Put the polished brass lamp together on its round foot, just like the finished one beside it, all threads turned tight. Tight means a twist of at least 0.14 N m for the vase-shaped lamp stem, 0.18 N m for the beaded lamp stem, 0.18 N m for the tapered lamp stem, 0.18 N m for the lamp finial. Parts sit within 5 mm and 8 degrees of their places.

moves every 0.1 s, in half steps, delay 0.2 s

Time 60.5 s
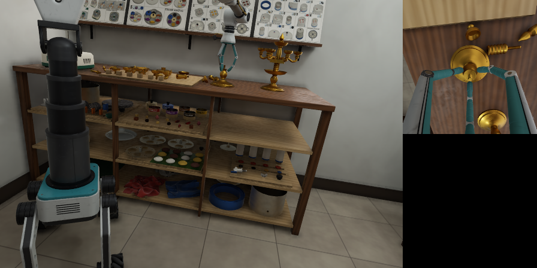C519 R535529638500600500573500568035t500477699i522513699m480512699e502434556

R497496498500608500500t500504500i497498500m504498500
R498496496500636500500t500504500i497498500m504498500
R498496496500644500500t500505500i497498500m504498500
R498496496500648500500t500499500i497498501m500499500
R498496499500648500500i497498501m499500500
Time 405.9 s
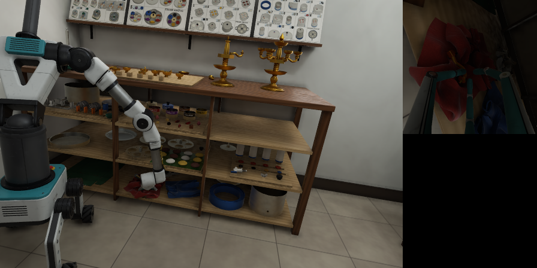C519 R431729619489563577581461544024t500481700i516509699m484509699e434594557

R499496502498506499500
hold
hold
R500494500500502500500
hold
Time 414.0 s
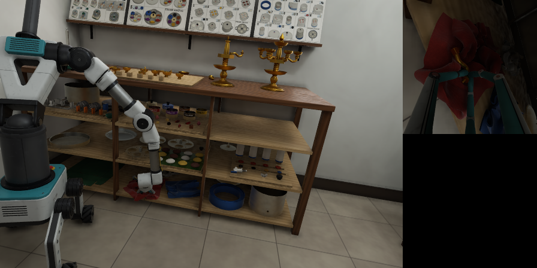C519 R431733613492568573583464543003t500488699i502500698m493507699e434594555

R496502481
R494500480
R493500477
R495500475
R496500476
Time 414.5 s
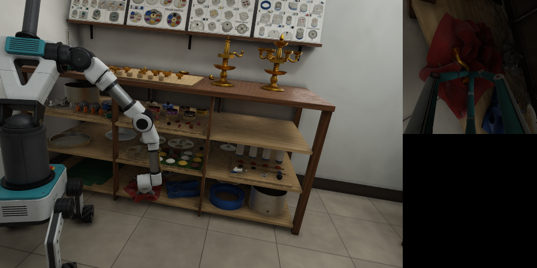C519 R430733610492568573583464543002t500489699i502501698m493508699e434594553

R495500478
R496500481
R495500482
R495500485
hold
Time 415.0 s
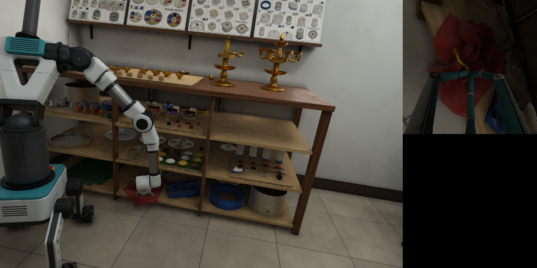C519 R430733606492568573583463543002t500489699i502501698m494508699e435594552

hold
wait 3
R497500493500504500500
R497502491500508500500
R494502487500512500500
R491500485500514500500
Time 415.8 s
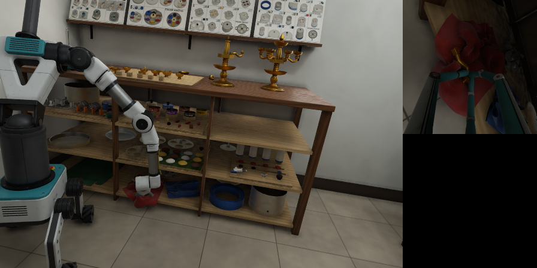C519 R430733605493568573583463542002t500489699i502501698m494508699e435594550

R490500482500518500500
R490500482500520500500
R492500483498520499500
R494500484498516499500
R496500488500512500500
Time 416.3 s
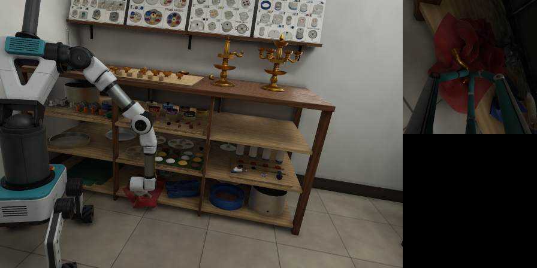C519 R429733603502568574588463531002t500489699i502501698m494508699e435594546

R497502491500508500500
hold
R496500495
hold
hold
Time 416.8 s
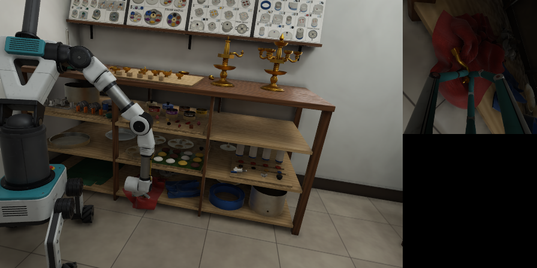C519 R429733601508568573590463525002t500489699i502501698m494508699e434595544

hold
Ri496498499m503495499
R498498496t500501500i499499500m501498500
R498494496t500499500i501500500m499500500
R498490496t500498500i501501500m499500500
R498484496t500498500i502501500m498501500
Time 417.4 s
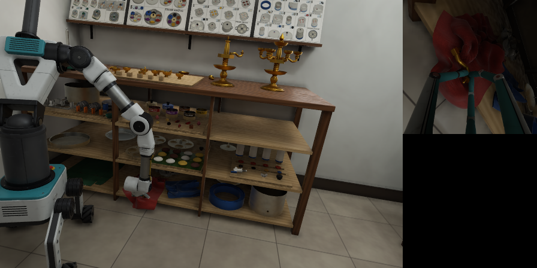C519 R429733601508568573590463525004t500489699i503501698m493508699e434594544

R498476492t500497500i503502500m498501500
R497468479t500494500i508505500m494502500
R495464463497500501500t500491500i513508500m491503500
R491458447t500494500i512507501m492502500
R491450437496500500500
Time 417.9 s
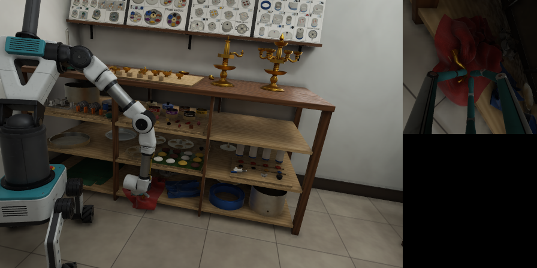C519 R428728597508569572590464525018t500482699i510506698m487510699e438590542

R488448430494500501500m498500501
R489446431494500501500
R490452439m499499500
R490460449497500501500
R493474467
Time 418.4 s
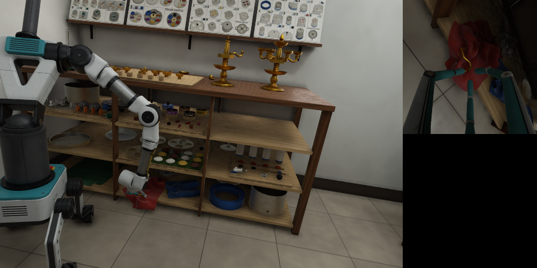C519 R426718583507572569590465526029t500479699i518510699m482511700e446580538

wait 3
R500498500
hold
hold
R500500500
hold
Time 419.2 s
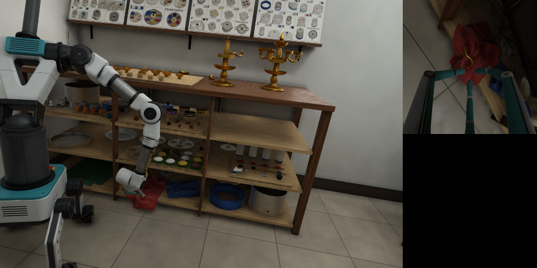C519 R425715579507572569590466527029t500479699i518510699m482511699e447578537

hold
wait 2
R497498501500502500500
R491502499498508506500
R482506498499518513500
R473512494498530522500
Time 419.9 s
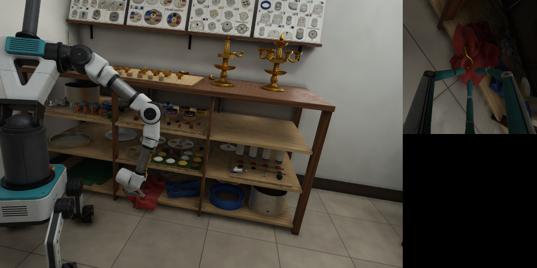C519 R424716579508573568591466525029t500479699i518510699m482511699e447578537

R464518493496542528500e484522473
R455522492493554536500e479526463
R447524490494566543500e475526453
R441524488493576552500e471528446
R439524484494588558500e466528438
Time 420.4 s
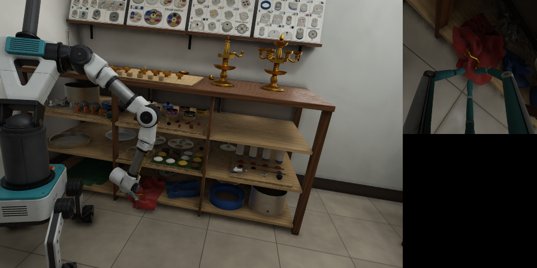C519 R417720578512577563599489494029t500479699i518510699m482511699e444582531

R438520486494598565500e463526429
R438516486495608568500e458524421
R445510489496620573500e455518414
R460506488496626576500e456512417
R482504491497626574500
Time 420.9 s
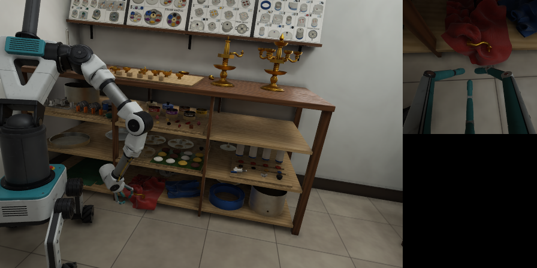C519 R402726574514587547552533422029t500479699i518510699m482511699e435588515

R503504492497622572500e475496446
R516502498497616567500e489490465
R523500501498610565500e498488477
R528498504498608563500e504486483
R528494508496606562500e504486486
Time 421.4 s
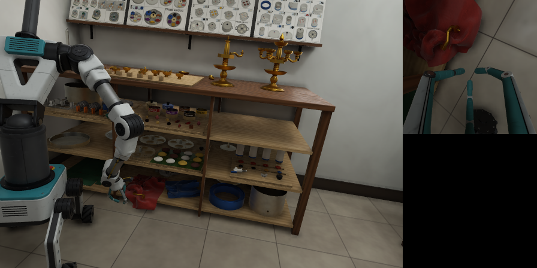C519 R403728572504593537462536415029t500479699i518510699m482511699e430586504

R530488512495606563500e505486489
R529480518495606563500e506486490
R532476521496604562500e506484490
R533470526494600561500
R534466529495596559500
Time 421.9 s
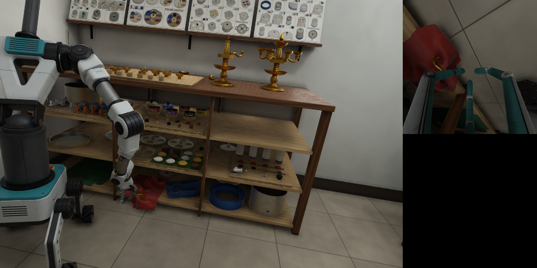C519 R408725575489592538404499474029t500479699i518510699m482511699e431583500

R535464530497590557500
R535464527496586554500
R536466521495580549500
R535472513492574545500e501492491
R534478503492568538500e498494489
